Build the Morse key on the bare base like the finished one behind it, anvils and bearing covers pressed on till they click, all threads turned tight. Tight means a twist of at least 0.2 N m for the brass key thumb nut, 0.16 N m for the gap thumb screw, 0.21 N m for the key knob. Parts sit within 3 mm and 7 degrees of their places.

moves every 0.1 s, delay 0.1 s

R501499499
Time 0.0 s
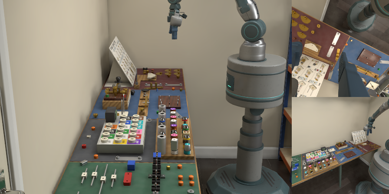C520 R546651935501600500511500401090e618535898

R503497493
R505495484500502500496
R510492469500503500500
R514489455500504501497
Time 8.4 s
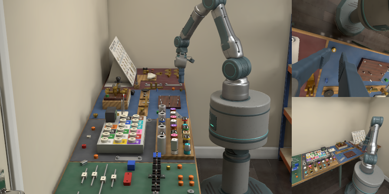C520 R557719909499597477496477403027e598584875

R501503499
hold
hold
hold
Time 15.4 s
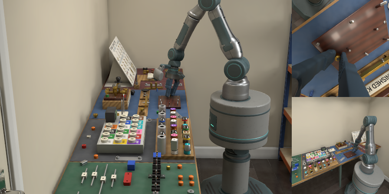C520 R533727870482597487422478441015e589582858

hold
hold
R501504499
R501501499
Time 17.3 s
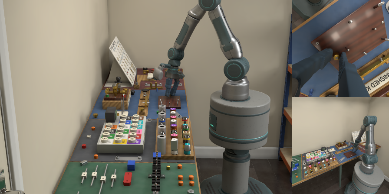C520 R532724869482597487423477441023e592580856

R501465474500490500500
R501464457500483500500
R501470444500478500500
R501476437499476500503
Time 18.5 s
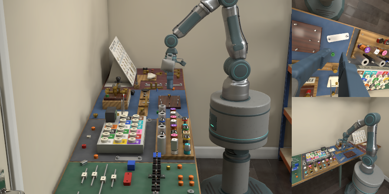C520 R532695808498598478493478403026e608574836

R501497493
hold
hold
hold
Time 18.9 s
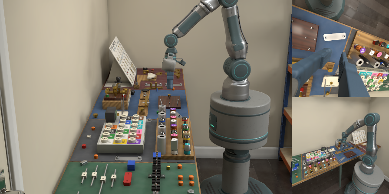C520 R532694806498597478495478403026e608574835

B500502500
B501509500
B503519500
B505529500
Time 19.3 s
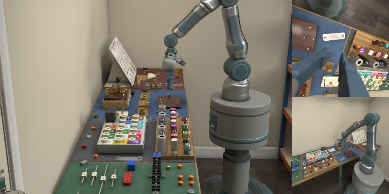C520 R532694805498597477495477403026e608574834

B507538500
B508546500
B509554500
B510560500
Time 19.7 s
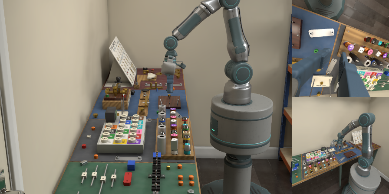C520 R530694784498597477495477403026e606574813

B510565501
B511568501
B511570500
B512570500
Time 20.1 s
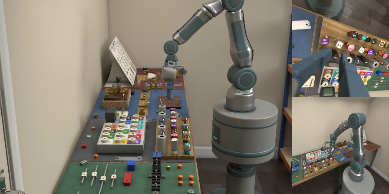C520 R529694759498597477495477403026e605574792

B511569500
B511566501
B510562500
B509556500
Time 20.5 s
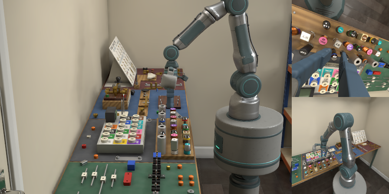C520 R527694727498597478495477403026e603574756

B508549500
B507541501
B506533500
B504523500
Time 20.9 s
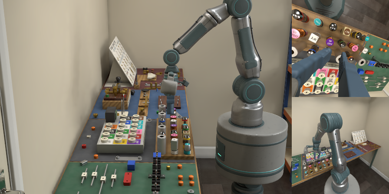C520 R526695708498597478495478403026e602574738

B502513500
hold
hold
hold
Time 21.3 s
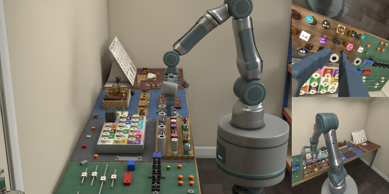C520 R526694705498597477495477403026e602574734

hold
R501499491
R501499481
R500499465
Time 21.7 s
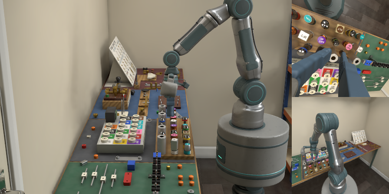C520 R526695701498597478495477403026e602574733

R500498452
R500498443
R500499440
R500499439
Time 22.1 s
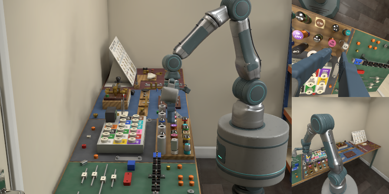C520 R525695679498598478495478402026e597576726

R500499439
R500502439
R500509442
R500525452
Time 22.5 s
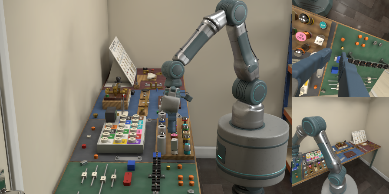C520 R525697654498598479495479402026e590580714

R500540465
R500546481
R500542493
R500531500499500500500
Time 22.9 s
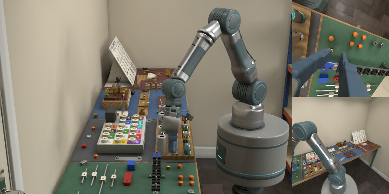C520 R524712644499598478495478402026e583586705

R500519501
R500508501
hold
hold
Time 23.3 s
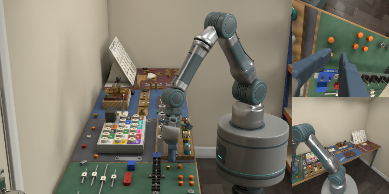C520 R524720644499598478495478403026e578590701

hold
R501499501
hold
R499498504
R497497506499500500500
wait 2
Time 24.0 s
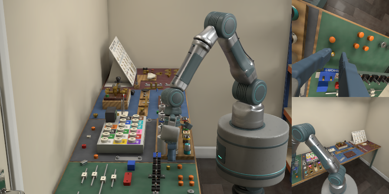C520 R523720645499597477495477403026e578590702

R501499501
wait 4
R500498502
hold
hold
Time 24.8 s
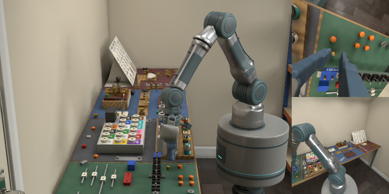C520 R523720645499597477495477403026e578590703

hold
R497505500
R494512500501500500500
R494518500
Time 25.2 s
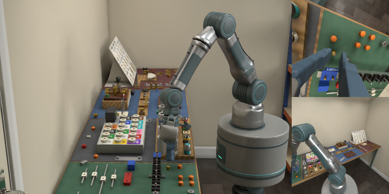C520 R522721645499597477495477403026e577590702

R497520500
R500517501
R501513502500500500495
R501507503
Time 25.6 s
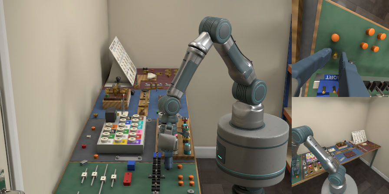C520 R521729645499598478495478403026e572595699

R501503503
hold
hold
R500498501499500500479
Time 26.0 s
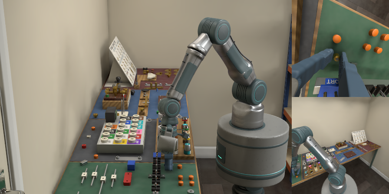C520 R521731646499598478495478403021e571595698

hold
hold
R501498501
hold
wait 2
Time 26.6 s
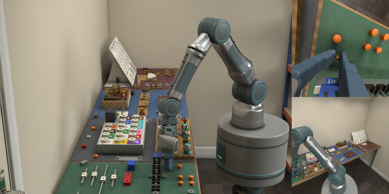C520 R521731646499597477495477403015e571595699

R501489501
R501476501
R501459501
R501446502
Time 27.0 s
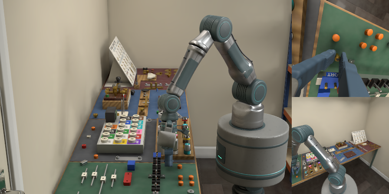C520 R521722646499597477495477403015e576591702

R501439509
R502440520501500500500
R503454537
R503470552
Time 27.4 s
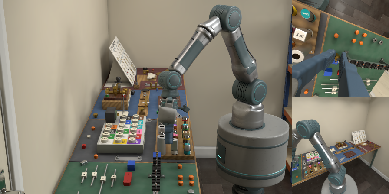C520 R521699654499597478496478403015e587582713

R504486563
R504496566
R504501567
R504501567
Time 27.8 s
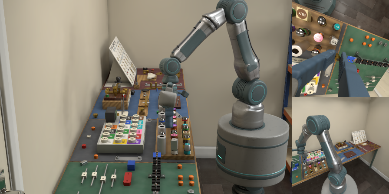C520 R523695676499597477495477403015e594577723

R505500568
R505500567
R504501567
R504501567
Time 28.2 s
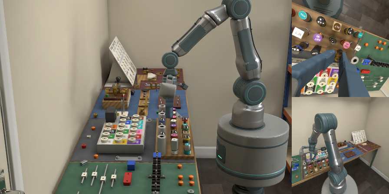C520 R525695708499597477496477403015e601574735

R504501567
R505501567
R504500567
R504500567
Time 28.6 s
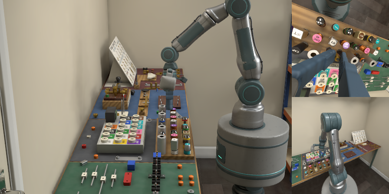C520 R527695735499597476495476403015e603574741

R504501567
R505501567
R505500567
R504500567
